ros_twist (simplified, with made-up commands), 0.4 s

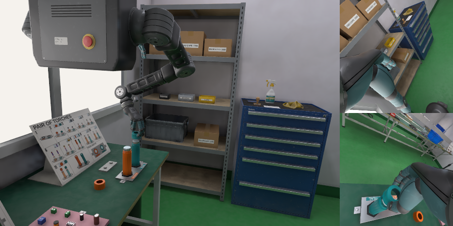R 290 -67 193, 0 0 -100, -54 -84 0, 39, tips 17 18 124, 25 72 125, 6 73 125, -10 43 55. L 680 99 588, 0 1 -100, -82 58 0, 96, tips 15 12 123, 21 -106 124, 4 -106 125, -13 -107 122. Base. Camera -742 -505 563, 94 24 -22, 26 -97 4

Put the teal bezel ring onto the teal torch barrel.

right_twist: {linear: {x: -0.002, y: 0.002, z: -0.003}, angular: {x: 0.00, y: 0.00, z: 0.04}}
right_gripper: {position: 0.025}
right_thumb: {thumb_x: 0.000, thumb_y: 0.000, thumb_z: 0.000}
right_index: {index_x: 0.000, index_y: 0.000, index_z: 0.000}
right_middle: {middle_x: 0.000, middle_y: 0.000, middle_z: 0.000}
right_ring: {ring_x: 0.000, ring_y: 0.000, ring_z: 0.000}
left_twist: {linear: {x: 0.000, y: 0.000, z: 0.000}, angular: {x: 0.00, y: 0.00, z: 0.00}}
left_gripper: {position: 0.096}
left_thumb: {thumb_x: 0.000, thumb_y: 0.000, thumb_z: 0.000}
left_index: {index_x: 0.000, index_y: 0.000, index_z: 0.000}
left_middle: {middle_x: 0.000, middle_y: 0.000, middle_z: 0.000}
left_ring: {ring_x: 0.000, ring_y: 0.000, ring_z: 0.000}
cmd_vel: {linear: {x: 0.000, y: 0.000}, angular: {z: 0.000}}
